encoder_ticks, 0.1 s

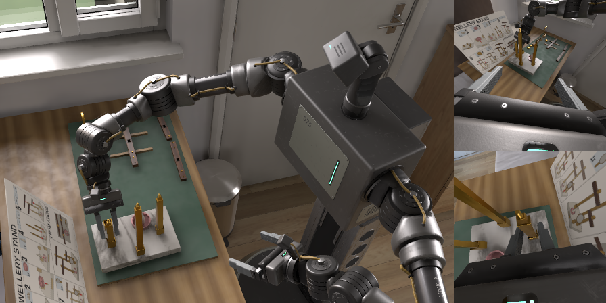R joints 69 32 -73 54 -63 23 -151, 656 -202 105, 10 71 -70, 99 -15 0, 30. L joints 88 67 -79 144 -34 -4 -89, 416 141 357, 33 -83 -46, -94 -30 -13, 110. Torso joints 799. Base. Camera 886 645 1503, -38 -53 -76, -87 49 9
2835,2409,1216,2666,1332,2313,326,30,3046,2809,1145,3685,1662,1999,1037,110,799,0,0,2048

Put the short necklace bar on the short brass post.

2839,2446,1218,2685,1320,2326,321,30,3046,2808,1145,3685,1662,1998,1037,110,799,0,0,2048
